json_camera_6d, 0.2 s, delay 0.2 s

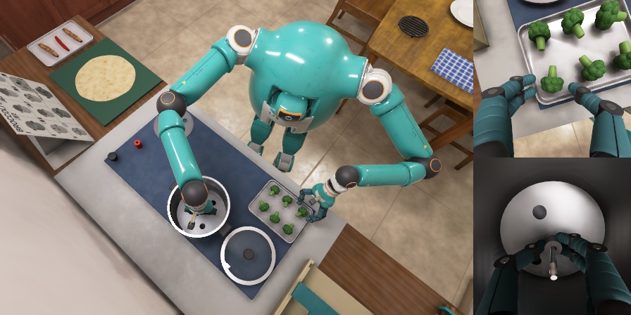R -127 192 922, -5 40 92, -98 -21 3, 14, tips 0 -16 145, 12 14 146, -12 17 146. L 263 200 986, -38 60 71, -49 -78 39, 50, tips 0 34 145, 12 -33 146, -12 -33 146. Base. Camera 1028, 4 -40 -92
{"right": {"position": [-0.127, 0.192, 0.922], "rotation": [-0.202, 0.894, -0.400, -0.978, -0.206, 0.034], "gripper": 0.014, "thumb": [0.000, -0.016, 0.145], "index": [0.012, 0.014, 0.146], "middle": [-0.012, 0.017, 0.146]}, "left": {"position": [0.263, 0.200, 0.986], "rotation": [-0.783, 0.201, -0.589, -0.493, -0.777, 0.391], "gripper": 0.050, "thumb": [0.000, 0.034, 0.145], "index": [0.012, -0.033, 0.146], "middle": [-0.012, -0.033, 0.146]}, "base": [0.000, 0.000, 0.000]}

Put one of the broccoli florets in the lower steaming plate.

{"right": {"position": [-0.128, 0.202, 0.944], "rotation": [-0.202, 0.893, -0.402, -0.978, -0.206, 0.035], "gripper": 0.000, "thumb": [0.000, 0.006, 0.134], "index": [0.012, -0.003, 0.139], "middle": [-0.012, -0.002, 0.138]}, "left": {"position": [0.260, 0.204, 0.991], "rotation": [-0.787, 0.195, -0.586, -0.486, -0.780, 0.394], "gripper": 0.051, "thumb": [0.000, 0.035, 0.145], "index": [0.012, -0.033, 0.147], "middle": [-0.012, -0.033, 0.147]}, "base": [0.000, 0.000, 0.000]}
